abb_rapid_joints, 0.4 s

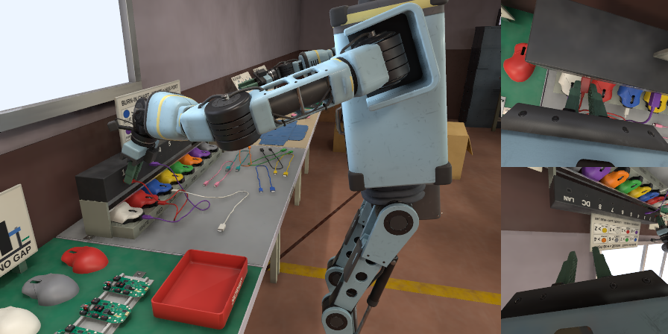R joints -1 90 -6 108 -3 11 -111, 503 -417 313, 83 48 -27, -54 80 -25, 30. L joints 78 32 -73 69 56 -67 39, 647 253 151, 42 0 -91, 1 -100 0, 16. Torso joints 506. Base. Camera 83 1078 526, 24 -91 -35, -97 -25 -1
T_ROB_R: MoveAbsJ [-1.1,90.1,-6.1,108.2,-2.6,10.6,-110.8], vmax, fine, tool0;
T_ROB_R: g_MoveTo 29.7;
T_ROB_L: MoveAbsJ [78.0,32.1,-73.4,69.2,55.8,-67.1,38.6], vmax, fine, tool0;
T_ROB_L: g_MoveTo 15.7;
Set_torso [506.3];
Set_base [0.0,0.0,0.0];

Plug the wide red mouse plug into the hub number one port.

T_ROB_R: MoveAbsJ [25.6,77.5,-30.2,112.1,23.2,-13.6,-89.8], vmax, fine, tool0;
T_ROB_L: MoveAbsJ [78.7,32.5,-73.1,70.1,55.5,-67.3,38.9], vmax, fine, tool0;
T_ROB_L: g_MoveTo 0.0;
Set_torso [503.2];
